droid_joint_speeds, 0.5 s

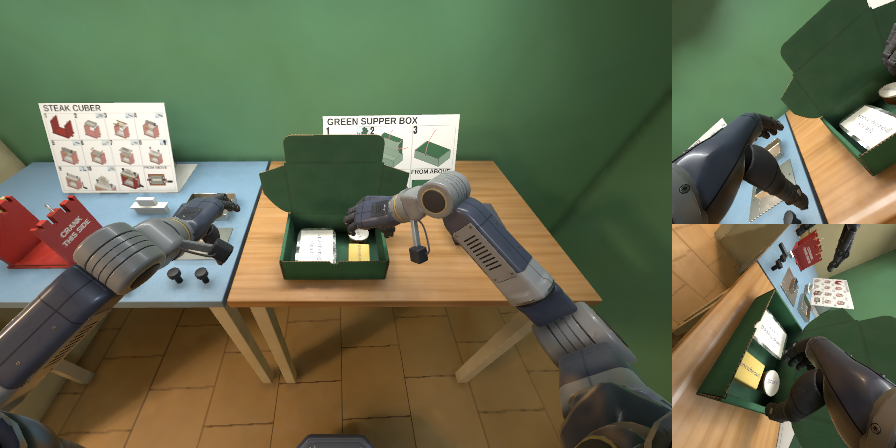R joints 36 58 -63 93 63 -71 -47, 557 -87 985, 42 -7 -91, 18 98 0, 68, tips 15 5 124, 21 88 125, 4 89 125, -12 89 122, -28 91 108. L joints 74 62 -79 126 35 -67 40, 494 228 1053, 38 -3 -93, -92 8 -38, 96, tips 15 13 123, 21 -106 124, 4 -107 125, -12 -107 121, -28 -104 102. Torso joints 595. Base. Head 0 45. Camera 114 -4 1459, 71 0 -71, 0 -100 0

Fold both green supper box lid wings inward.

[0.01, 0.00, 0.00, 0.00, 0.00, 0.00, -0.01, 0.28, 0.000, 0.000, 0.000, 0.000, 0.000, 0.000, 0.000, 0.000, 0.000, 0.000, 0.000, 0.000, 0.000, 0.000, 0.000, -0.01, 0.00, 0.00, 0.01, -0.01, -0.01, 0.01, 0.00, 0.000, 0.000, 0.000, 0.000, 0.000, 0.000, 0.000, 0.000, 0.000, 0.000, 0.000, 0.000, 0.000, 0.000, 0.000, 0.000, 0.000, 0.000, 0.002, 0.00, 0.00]
